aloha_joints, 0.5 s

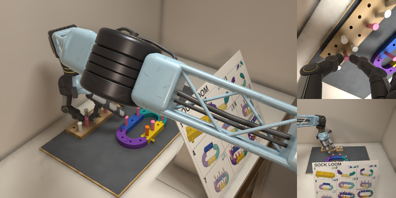R joints -17 77 -56 62 53 70 111, 891 -128 72, -10 -8 -99, -79 -60 13, 12, tips 0 -19 176, 30 124 157, 0 16 178, -30 125 157. Torso joints 554. Base. Camera 205 522 823, 45 -67 -59, -82 -57 2
[-0.299, 1.347, -0.973, 1.078, 0.924, 1.225, 1.930, 0.08, 0.000, -0.019, 0.176, 0.030, 0.124, 0.157, 0.000, 0.016, 0.178, -0.030, 0.125, 0.157, 0.554, 0.000, 0.000, 0.000]

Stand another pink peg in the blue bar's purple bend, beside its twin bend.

[-0.307, 1.319, -0.977, 1.097, 0.909, 1.235, 1.916, 0.00, 0.000, -0.007, 0.172, 0.030, 0.111, 0.168, 0.000, -0.001, 0.171, -0.030, 0.112, 0.167, 0.554, 0.000, 0.000, 0.000]
